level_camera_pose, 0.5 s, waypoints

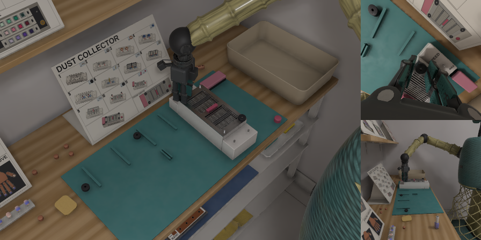R 5 1015 993, 0 100 0, 42 0 91, 31. Base. Camera 1124, 0 76 65, 100 0 0
R501754498500600500542500591031 B500500500

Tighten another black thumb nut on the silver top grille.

R501754498500600500599500517015
